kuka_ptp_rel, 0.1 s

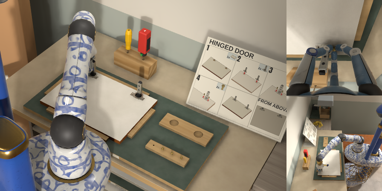R joints -35 55 10 70 -10 57 -22, 502 379 59, 0 0 -100, 36 93 -1, 10, tips 0 -13 147, 11 6 147, -12 7 146. Torso joints 576. Base. Camera -597 -817 1411, 57 46 -68, 65 -76 4

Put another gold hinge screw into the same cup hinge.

PTP_REL {A1 -0.02, A2 0.05, A3 0.00, A4 -0.06, A5 0.00, A6 0.01, A7 0.01}
GRIP(14.8)
